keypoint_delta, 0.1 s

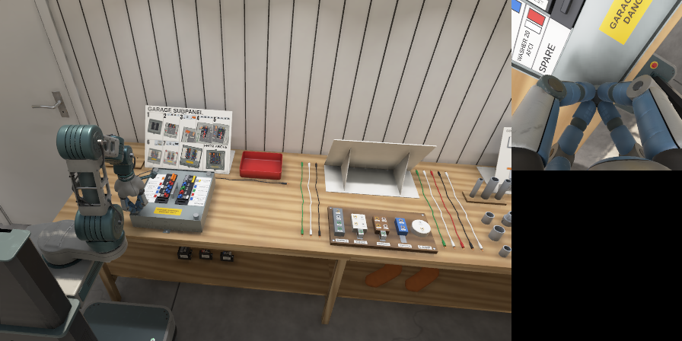R -471 1039 993, 0 100 0, -35 0 -94, 11, tips 0 -15 157, 15 0 157, 0 15 157, -15 0 157. Base. Camera 1939, 1 65 76, 100 -1 0

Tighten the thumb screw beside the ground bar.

R501507500503500503493500497t500499500i501500501m500501501r499500501 B500500500
